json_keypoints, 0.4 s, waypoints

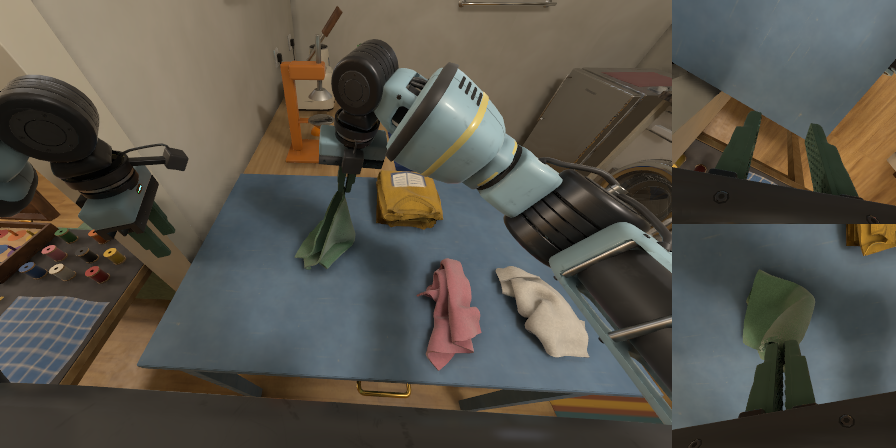R 561 6 1033, 16 11 -98, 5 -99 -10, 5. L 415 317 1018, 1 -1 -100, -94 -35 -1, 40. Base. Head 3 48. Camera 182 4 1333, 67 3 -74, 5 -100 0
{"right": {"points": [541.2, -6.9, 1150.3, 560.2, 18.0, 1033.8, 561.6, -6.4, 1031.4]}, "left": {"points": [413.4, 318.1, 1137.7, 386.3, 306.8, 1017.5, 442.9, 327.9, 1017.9]}, "base": [0.0, 0.0, 0.000], "head": [0.052, 0.838]}

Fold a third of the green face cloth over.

{"right": {"points": [543.2, -36.2, 1110.4, 561.8, -10.9, 993.8, 563.2, -37.3, 991.4]}, "left": {"points": [414.0, 318.7, 1137.8, 386.9, 307.3, 1017.6, 443.4, 328.6, 1018.0]}, "base": [-0.2, 0.3, -0.001]}
